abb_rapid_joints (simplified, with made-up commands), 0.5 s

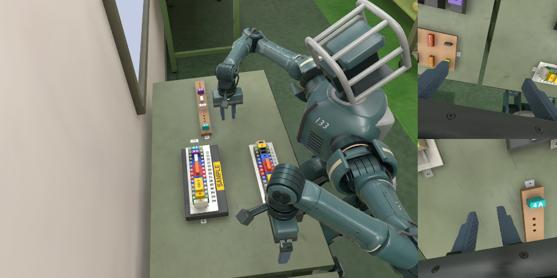R joints 98 55 -84 120 -79 98 -24, 379 -207 102, -1 0 -100, 100 1 -1, 29. L joints 165 69 -132 100 -61 115 -152, 337 401 279, 0 -1 -100, -1 -100 1, 110. Torso joints 259. Base. Camera 481 772 1028, -1 -68 -73, -99 9 -7
T_ROB_R: MoveAbsJ [98.2,54.7,-84.3,120.0,-79.2,98.3,-24.2], v10, fine, tool0;
T_ROB_R: g_MoveTo 29.4;
T_ROB_L: MoveAbsJ [165.1,69.4,-132.0,100.5,-61.3,115.3,-151.9], v10, fine, tool0;
T_ROB_L: g_MoveTo 110.0;
Set_torso [259.0];
Set_base [0.0,0.0,0.0];

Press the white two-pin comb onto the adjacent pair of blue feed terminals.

T_ROB_R: MoveAbsJ [97.6,64.7,-86.0,106.5,-83.6,99.8,-48.2], v300, fine, tool0;
T_ROB_L: MoveAbsJ [165.1,69.5,-132.0,100.6,-61.4,115.3,-151.9], v10, fine, tool0;
Set_torso [260.0];
Set_base [0.0,-0.1,0.0];
